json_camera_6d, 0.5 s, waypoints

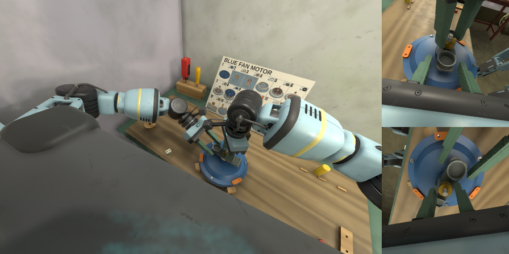R 132 89 495, 0 65 76, -7 -76 65, 35. L 91 80 534, 69 72 1, -62 60 -51, 50. Base. Camera 576, 0 -64 -77
{"right": {"position": [0.132, 0.089, 0.495], "rotation": [-0.997, 0.053, -0.051, -0.074, -0.759, 0.647], "gripper": 0.035}, "left": {"position": [0.091, 0.080, 0.534], "rotation": [0.376, -0.347, -0.859, -0.617, 0.598, -0.511], "gripper": 0.050}, "base": [0.000, 0.000, 0.000]}

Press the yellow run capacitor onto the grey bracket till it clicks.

{"right": {"position": [0.160, 0.067, 0.466], "rotation": [-0.998, 0.045, -0.045, -0.063, -0.759, 0.647], "gripper": 0.040}, "left": {"position": [0.058, 0.046, 0.534], "rotation": [0.444, -0.274, -0.853, -0.614, 0.600, -0.512], "gripper": 0.050}, "base": [0.000, 0.000, 0.000]}
